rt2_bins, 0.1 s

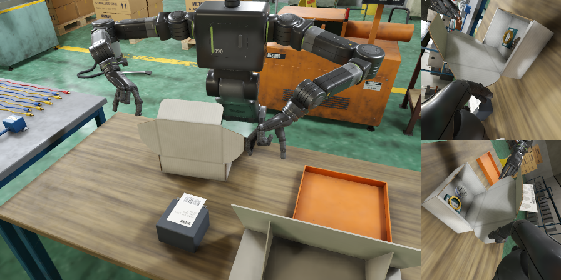R 442 -298 220, 42 -3 -91, 16 99 5, 88, tips 15 -5 124, 23 97 127, 6 98 125, -10 40 66, -22 39 60. L 507 215 157, 47 0 -88, -1 100 -1, 89, tips 15 5 125, 24 -99 126, 7 -98 125, -10 -40 66, -22 -39 59. Base. Camera 1300 259 778, -78 -23 -59, -25 97 -4

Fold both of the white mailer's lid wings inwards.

0 138 123 116 126 125 137 19 128 128 128 128 128 128 128 128 128 128 128 128 128 128 128 128 128 128 128 128 128 20 128 128 128 128 128 128 128 128 128 128 128 128 128 128 128 128 128 128
